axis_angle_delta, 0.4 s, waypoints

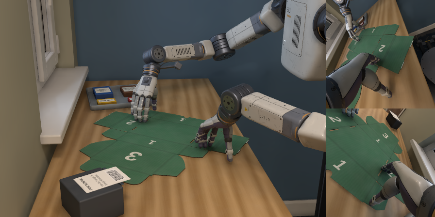R 574 -199 19, -1 -3 -100, 39 92 -3, 96, tips 15 -12 123, 21 106 124, 4 107 125, -13 107 122, -28 104 102. L 375 133 18, 0 3 -100, -38 92 3, 96, tips 15 12 123, 21 -106 124, 4 -106 125, -13 -107 122, -28 -104 102. Base. Camera 620 1270 579, -6 -94 -35, -100 7 0

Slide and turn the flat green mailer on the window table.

right position: -0.1 -0.1 -0.4; rotation: -0.63 0.77 0.14 1.1; thumb: 0.0 0.0 0.0; middle: 0.2 -0.5 0.1
left position: 0.0 0.2 -0.3; rotation: 0.82 0.55 0.17 1.0; thumb: 0.1 2.2 -1.4; index: 0.0 -2.2 -1.5; middle: 0.0 -2.1 -1.4; ring: 0.0 -1.7 -1.2; little: -0.1 -1.3 -1.0
base: 0.0 0.0 0.0
